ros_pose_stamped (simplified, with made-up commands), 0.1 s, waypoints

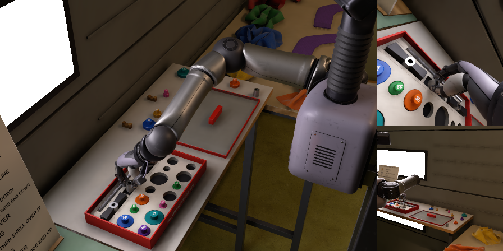R 491 158 40, 1 -3 -100, 100 -8 1, 13, tips 12 26 105, 20 51 105, 5 53 106, -9 36 48. Base. Camera -40 882 914, 35 -71 -61, -89 -45 0
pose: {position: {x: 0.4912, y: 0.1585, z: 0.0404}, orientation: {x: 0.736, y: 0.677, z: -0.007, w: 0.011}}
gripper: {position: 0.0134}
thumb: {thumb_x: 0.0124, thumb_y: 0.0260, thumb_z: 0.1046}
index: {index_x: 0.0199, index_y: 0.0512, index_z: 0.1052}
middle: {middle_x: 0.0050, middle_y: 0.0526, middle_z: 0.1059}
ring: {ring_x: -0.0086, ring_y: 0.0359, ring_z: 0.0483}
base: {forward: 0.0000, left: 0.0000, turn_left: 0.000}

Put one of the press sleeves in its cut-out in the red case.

pose: {position: {x: 0.4918, y: 0.1587, z: 0.0338}, orientation: {x: 0.736, y: 0.677, z: -0.007, w: 0.011}}
gripper: {position: 0.0000}
thumb: {thumb_x: 0.0128, thumb_y: 0.0333, thumb_z: 0.1027}
index: {index_x: 0.0192, index_y: 0.0479, index_z: 0.1043}
middle: {middle_x: 0.0049, middle_y: 0.0492, middle_z: 0.1047}
ring: {ring_x: -0.0086, ring_y: 0.0358, ring_z: 0.0483}
base: {forward: -0.0001, left: -0.0003, turn_left: 0.000}
